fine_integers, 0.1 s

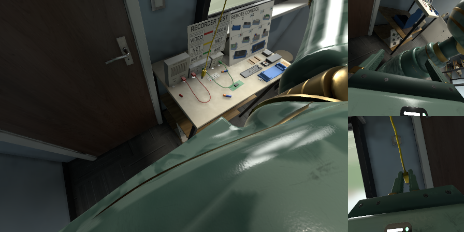R 445 -419 1474, 87 10 -48, -12 99 -1, 14. L 135 265 772, 26 -88 -40, -81 -42 41, 110. Base. Camera 107 -36 1387, 39 -27 -88, -57 -82 0
44476,-41911,147440,-1300,20690,689,1398,13528,26540,77212,19201,-8366,8860,11000,0,0,0

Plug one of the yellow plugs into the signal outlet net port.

44556,-41936,147417,-1300,20688,698,38,13562,26517,77210,19208,-8364,8859,11000,-2660,-2820,226
